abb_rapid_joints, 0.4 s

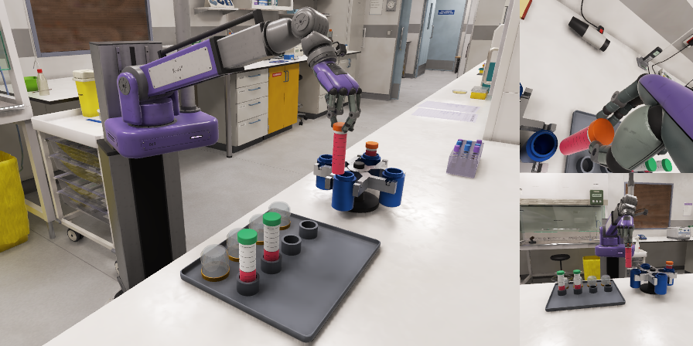R joints -21 107 124 -15 -73 23, 702 221 245, 0 -1 -100, 100 -3 0, 27, tips 15 25 122, 24 67 123, 6 68 123, -8 28 65, -17 31 57. Torso joints 672. Base. Camera 1284 -374 454, -78 51 -37, 55 84 0
MoveAbsJ [-21.2,106.8,124.2,-14.6,-72.5,22.9], vmax, fine, tool0;
g_MoveTo 26.9;
Set_thumb [14.7,25.5,121.5];
Set_index [23.6,66.7,122.8];
Set_middle [5.7,68.1,122.6];
Set_ring [-7.9,28.2,65.4];
Set_little [-16.9,30.8,56.9];
Set_torso [671.6];
Set_base [0.0,0.0,0.0];

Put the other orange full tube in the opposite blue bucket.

MoveAbsJ [-25.1,106.0,127.0,-17.4,-73.0,28.6], vmax, fine, tool0;
g_MoveTo 12.0;
Set_thumb [15.9,38.4,117.7];
Set_index [22.6,59.1,121.2];
Set_middle [5.6,62.2,120.8];
Set_ring [-7.9,29.2,63.4];
Set_little [-16.5,30.9,57.5];
Set_base [0.0,0.1,0.0];
